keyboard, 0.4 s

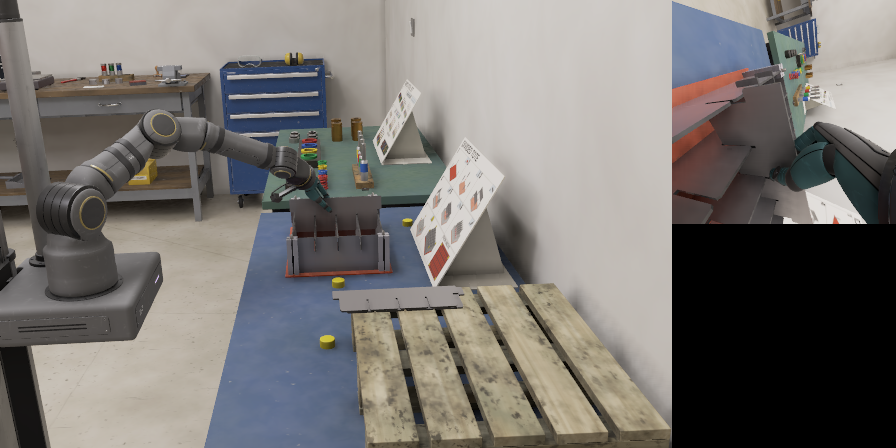R -38 546 1752, 56 83 4, 5 -9 99, 0, tips 12 33 104, 19 42 105, 5 44 105. Base. Camera 1444, -1 32 95, 100 3 0

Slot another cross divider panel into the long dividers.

> f11 thumb 0 1 -1
